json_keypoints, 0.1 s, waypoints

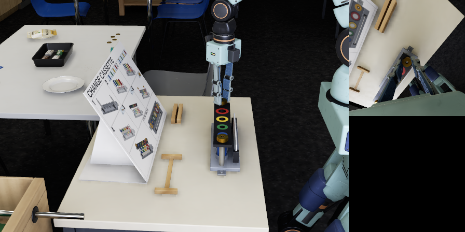R 373 -211 917, 0 0 -100, -67 -74 0, 29. Base. Camera 408 1173 1548, 8 -89 -45, -100 -8 -2
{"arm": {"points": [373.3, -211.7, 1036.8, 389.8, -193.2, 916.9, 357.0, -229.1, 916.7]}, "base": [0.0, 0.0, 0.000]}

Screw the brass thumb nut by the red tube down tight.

{"arm": {"points": [371.8, -211.8, 1036.2, 391.5, -207.7, 916.3, 353.0, -215.3, 916.2]}, "base": [-0.1, -0.1, 0.000]}
